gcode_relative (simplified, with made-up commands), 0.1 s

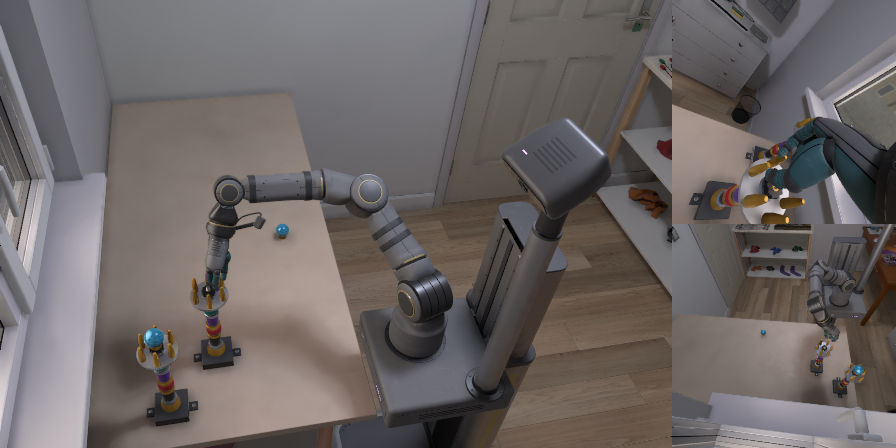R 510 -130 318, 0 0 -100, 48 88 0, 11, tips 13 23 104, 13 56 105, 5 37 61. Base. Camera 498 840 1453, -18 -69 -70, -98 20 5

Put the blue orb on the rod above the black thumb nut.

G91 G1 X0.0 Y0.0 Z0.0 A0.0 B0.0 C0.0 S10.6
